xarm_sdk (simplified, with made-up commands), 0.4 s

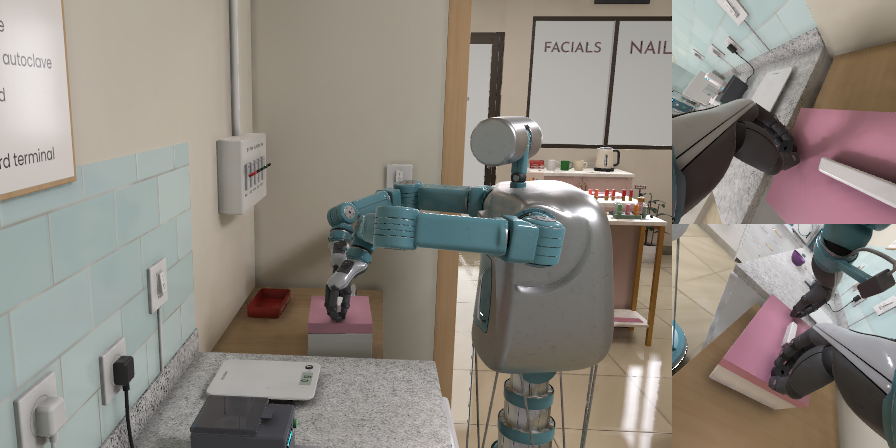R 506 -89 983, 0 0 -100, 5 100 0, 17, tips 15 31 124, 22 62 126, 4 64 125. L 495 91 983, -1 0 -100, -52 -86 1, 17, tips 16 -30 124, 21 -62 125, 4 -64 125. Base. Camera 369 1535 1508, 9 -98 -20, -100 -10 1
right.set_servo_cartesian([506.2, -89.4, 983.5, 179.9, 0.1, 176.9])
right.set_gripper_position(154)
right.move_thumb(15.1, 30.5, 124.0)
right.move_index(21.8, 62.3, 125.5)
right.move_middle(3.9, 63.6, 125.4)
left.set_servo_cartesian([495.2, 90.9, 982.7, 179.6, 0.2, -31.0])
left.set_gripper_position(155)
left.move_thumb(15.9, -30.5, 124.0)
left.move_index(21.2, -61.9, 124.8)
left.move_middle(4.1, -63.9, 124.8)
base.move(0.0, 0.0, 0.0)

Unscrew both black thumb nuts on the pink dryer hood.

right.set_servo_cartesian([507.3, -91.8, 983.4, 179.9, 0.3, 222.1])
right.set_gripper_position(21)
right.move_thumb(17.2, 51.8, 116.9)
right.move_index(19.8, 46.3, 119.5)
right.move_middle(4.9, 54.4, 121.3)
left.set_servo_cartesian([495.5, 94.3, 982.7, 179.6, 0.2, 14.5])
left.set_gripper_position(23)
left.move_thumb(16.3, -52.4, 116.0)
left.move_index(20.3, -49.2, 120.3)
left.move_middle(4.6, -56.6, 121.9)
base.move(-0.2, -0.1, 0.0)
